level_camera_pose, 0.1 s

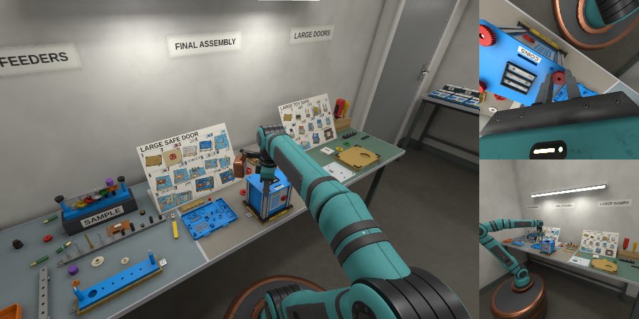R 108 602 686, 0 100 0, -19 0 -98, 23. Base. Camera 771, 1 56 83, 100 -1 0
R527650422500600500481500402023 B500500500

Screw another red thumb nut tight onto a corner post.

R527650421500600500431500428000
